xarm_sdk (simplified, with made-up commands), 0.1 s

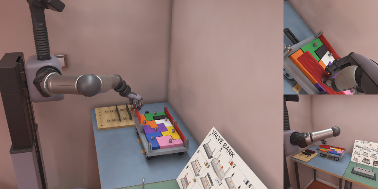R 490 -113 176, 5 -3 -100, 100 1 5, 0, tips 13 33 104, 21 45 105, 6 46 105, -8 36 47. Base. Camera 232 -1395 873, 20 88 -42, 98 -22 1
arm.set_servo_cartesian([489.9, -112.7, 175.6, 177.0, 1.7, 90.6])
arm.set_gripper_position(0)
arm.move_thumb(12.8, 33.4, 104.1)
arm.move_index(20.5, 45.4, 105.4)
arm.move_middle(5.5, 45.6, 105.4)
arm.move_ring(-8.4, 35.6, 46.6)
base.move(0.0, 0.0, 0.0)

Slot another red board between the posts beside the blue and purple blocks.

arm.set_servo_cartesian([496.2, -180.5, 183.9, 176.6, 2.5, 90.1])
arm.move_thumb(13.6, 43.3, 100.4)
arm.move_index(19.1, 39.9, 103.4)
arm.move_middle(4.9, 39.7, 102.5)
arm.move_ring(-8.3, 35.7, 46.5)
base.move(-0.1, 0.0, 0.0)
